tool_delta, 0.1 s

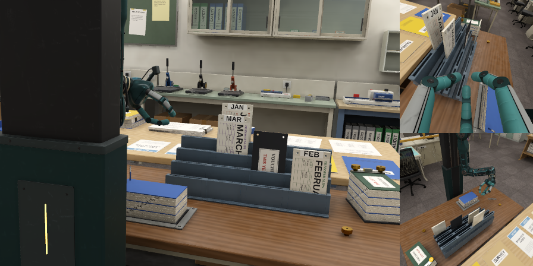R -89 199 1284, 82 56 -10, -30 27 -91, 24, tips 0 -20 152, 18 10 153, -17 10 153. Base. Camera 461, 1 19 98, 100 -4 0

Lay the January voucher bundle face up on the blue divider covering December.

R540452522492491522499t500500500i500501500m500500500 B500500500
